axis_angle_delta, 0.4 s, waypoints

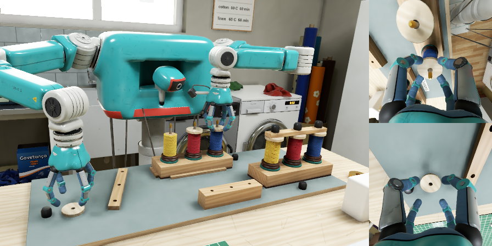R 469 -341 59, -1 0 -100, 87 50 -1, 60, tips 0 -37 123, 37 0 123, 0 37 123, -37 0 123. L 331 106 150, -1 0 -100, -84 -54 0, 43, tips 0 27 123, 28 0 123, 0 -29 123, -28 0 123. Base. Camera 1123 -358 422, -88 39 -28, 39 92 5

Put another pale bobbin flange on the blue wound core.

right position: 0.1 0.1 0.1; rotation: -0.09 -0.25 -0.97 0.3; gripper: 6.0; thumb: 0.0 0.0 0.0; index: 0.1 0.0 0.0; middle: 0.0 0.0 0.0; ring: 0.0 0.0 0.0
left rotation: -0.99 0.04 -0.13 0.7; gripper: 4.4; thumb: 0.0 0.2 0.0; index: 0.2 0.0 0.0; middle: 0.0 -0.2 0.0; ring: -0.2 0.0 0.0
base: 0.0 0.0 -0.1
